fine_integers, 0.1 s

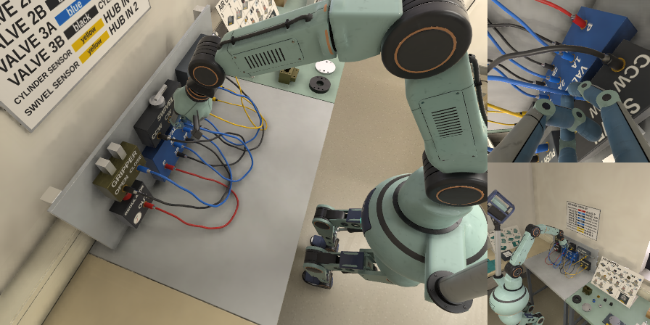R 624 40 202, 42 -1 -91, 91 0 42, 15, tips 0 28 101, 9 2 147, -9 3 147. Base. Camera 312 435 787, 17 -49 -86, -94 -34 1
62385,4040,20229,19807,19792,4257,1479,0,2773,10100,900,244,14726,-876,253,14721,0,0,0

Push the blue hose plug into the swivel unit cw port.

63270,4057,20125,19807,19791,4255,1821,0,2765,10105,-1192,-104,13553,1202,-97,13555,-6,-2,-1
